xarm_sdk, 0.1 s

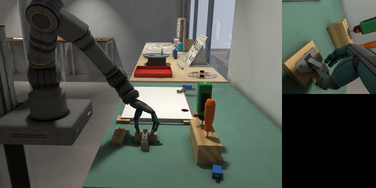R 425 -45 49, 0 -34 -94, 100 -1 0, 37, tips 13 14 105, 20 63 106, 5 64 105. Base. Camera 459 -832 435, -6 95 -30, 100 6 -1
arm.set_servo_cartesian([425.1, -45.3, 48.7, -179.9, 20.1, 89.5])
arm.set_gripper_position(389)
arm.move_thumb(12.9, 14.0, 104.6)
arm.move_index(19.6, 63.4, 105.6)
arm.move_middle(5.4, 63.7, 105.3)
base.move(0.0, 0.0, 0.0)

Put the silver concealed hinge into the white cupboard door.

arm.set_servo_cartesian([425.0, -45.5, 47.3, -179.9, 20.1, 89.4])
arm.set_gripper_position(324)
arm.move_thumb(12.9, 15.0, 104.6)
arm.move_index(20.6, 63.4, 105.6)
arm.move_middle(5.4, 63.7, 104.3)
base.move(0.1, 0.0, 0.0)
